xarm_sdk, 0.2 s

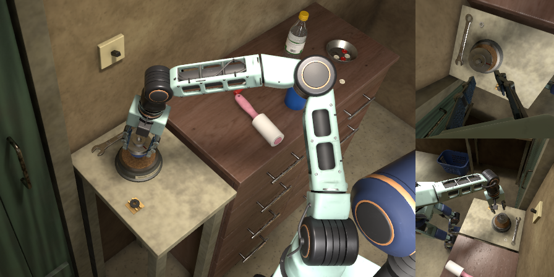R 580 -61 1026, 20 1 -98, -92 -34 -19, 54. Camera 82 629 2141, 25 -58 -78, -86 -51 10
arm.set_servo_cartesian([580.4, -61.4, 1025.6, -168.9, -3.5, -70.6])
arm.set_gripper_position(334)

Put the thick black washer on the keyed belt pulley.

arm.set_servo_cartesian([567.5, -42.9, 1005.6, -165.7, -9.4, -54.4])
